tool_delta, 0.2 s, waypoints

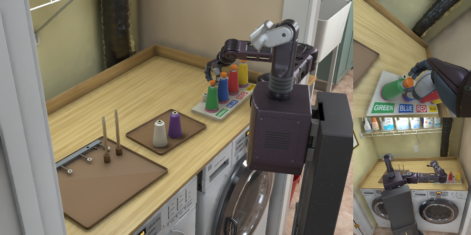R 146 899 1769, 1 100 5, -55 -3 84, 32, tips 12 17 104, 20 61 105, 5 61 105, -8 34 52, -18 33 48. Base. Camera 1054, 0 52 85, 100 0 0

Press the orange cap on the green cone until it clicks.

R499501488503503500500t500500500i500500500m500500499r500500501l500500501 B500500500
